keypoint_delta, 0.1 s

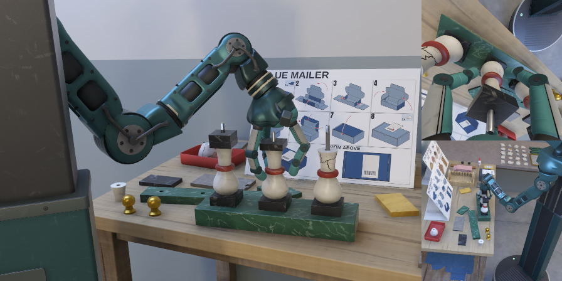R 109 306 916, 2 100 0, -94 2 35, 55, tips 0 -36 153, 31 18 152, -31 18 152. Base. Camera 428, -2 25 97, 100 6 0

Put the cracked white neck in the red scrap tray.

R500500500504500498496500502t500499500i501501500m498501500 B500500500
